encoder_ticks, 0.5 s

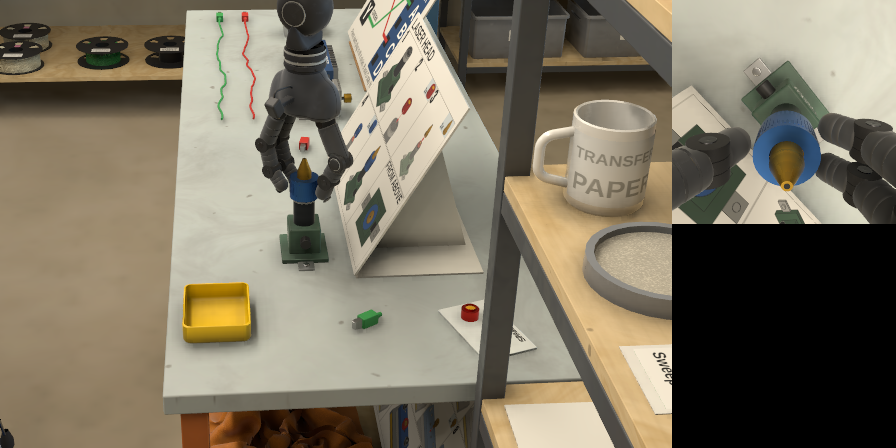R joints 107 54 -118 105 -74 5 12, 733 -410 119, 1 0 -100, -60 80 -1, 45, tips 0 -35 176, 15 33 178, -15 33 178. Torso joints 785. Camera 348 -1838 849, 26 84 -48, 96 -28 2
3262,2667,706,3240,1207,2105,2187,45,0,-35,176,15,33,178,-15,33,178,785

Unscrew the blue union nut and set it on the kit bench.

3232,2674,752,3237,1179,2095,2796,45,0,-35,176,15,32,178,-15,32,178,784
